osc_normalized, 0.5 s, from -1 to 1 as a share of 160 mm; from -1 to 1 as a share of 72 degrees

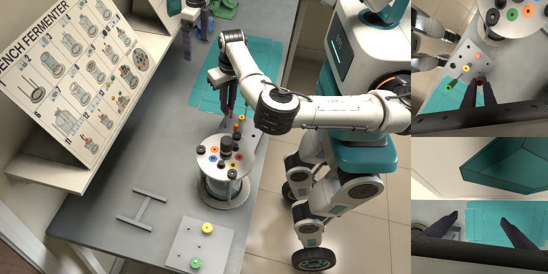R 550 -240 232, 0 0 -100, -39 -92 0, 128. L 440 -6 159, 0 0 -100, 89 46 -1, 16. Base. Camera 501 791 973, 1 -63 -77, -100 -2 0

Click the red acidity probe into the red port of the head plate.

[0.000, 0.000, 0.000, 0.000, 0.000, 0.000, -1.00, -0.012, 0.013, 0.473, 0.000, 0.000, 0.000, 0.88, 0.000, 0.000, 0.000]
